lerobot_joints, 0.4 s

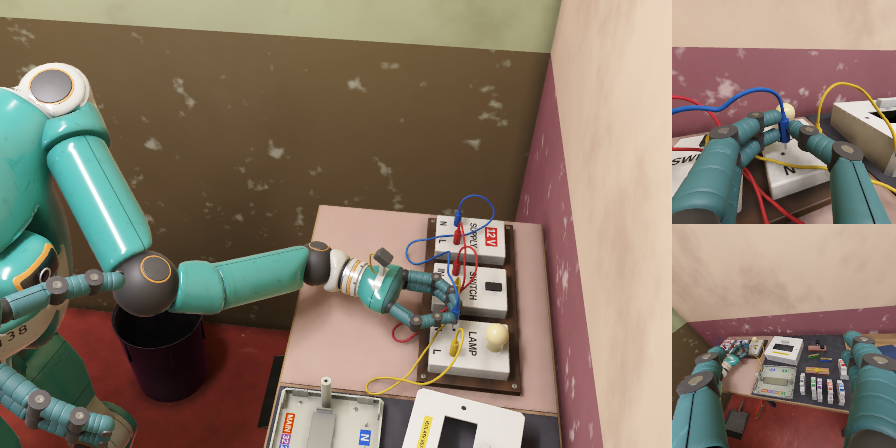R joints 71 73 1 124 79 -75 131, 499 -187 452, 78 53 -34, 50 -85 -17, 126, tips 0 -75 146, 12 74 147, -12 74 147. L joints 92 -19 116 92 33 -64 -25, 694 308 79, 100 0 -2, -1 -100 -7, 6, tips 0 12 144, 12 -11 146, -12 -11 146. Torso joints 445. Base. Camera 867 -481 998, -31 66 -68, 91 42 0
{"right_j1.pos": 71.2, "right_j2.pos": 72.7, "right_j3.pos": 1.1, "right_j4.pos": 124.3, "right_j5.pos": 79.4, "right_j6.pos": -75.1, "right_j7.pos": 130.8, "right_grip.pos": 100, "right_thumb_x.pos": 0.0, "right_thumb_y.pos": -74.9, "right_thumb_z.pos": 145.6, "right_index_x.pos": 11.5, "right_index_y.pos": 73.6, "right_index_z.pos": 146.7, "right_middle_x.pos": -11.5, "right_middle_y.pos": 73.6, "right_middle_z.pos": 146.7, "left_j1.pos": 91.7, "left_j2.pos": -19.0, "left_j3.pos": 116.1, "left_j4.pos": 91.7, "left_j5.pos": 33.4, "left_j6.pos": -63.7, "left_j7.pos": -25.4, "left_grip.pos": 5, "left_thumb_x.pos": 0.0, "left_thumb_y.pos": 12.2, "left_thumb_z.pos": 144.5, "left_index_x.pos": 11.5, "left_index_y.pos": -10.8, "left_index_z.pos": 146.3, "left_middle_x.pos": -11.5, "left_middle_y.pos": -10.9, "left_middle_z.pos": 146.2, "t1.pos": 444.7, "forward.pos": 0.0, "left.pos": 0.0, "turn_left.pos": 0.0}

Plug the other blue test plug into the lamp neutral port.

{"right_j1.pos": 71.2, "right_j2.pos": 72.7, "right_j3.pos": 1.1, "right_j4.pos": 124.3, "right_j5.pos": 79.4, "right_j6.pos": -75.1, "right_j7.pos": 130.7, "right_grip.pos": 100, "right_thumb_x.pos": 0.0, "right_thumb_y.pos": -74.9, "right_thumb_z.pos": 145.6, "right_index_x.pos": 11.5, "right_index_y.pos": 73.6, "right_index_z.pos": 146.8, "right_middle_x.pos": -11.5, "right_middle_y.pos": 73.6, "right_middle_z.pos": 146.8, "left_j1.pos": 90.0, "left_j2.pos": -19.0, "left_j3.pos": 114.7, "left_j4.pos": 90.9, "left_j5.pos": 34.5, "left_j6.pos": -63.2, "left_j7.pos": -29.2, "left_grip.pos": 0, "left_thumb_x.pos": 0.0, "left_thumb_y.pos": 4.5, "left_thumb_z.pos": 141.1, "left_index_x.pos": 11.5, "left_index_y.pos": -3.8, "left_index_z.pos": 143.4, "left_middle_x.pos": -11.5, "left_middle_y.pos": -5.0, "left_middle_z.pos": 143.1, "t1.pos": 444.7, "forward.pos": 0.2, "left.pos": 0.1, "turn_left.pos": 0.0}
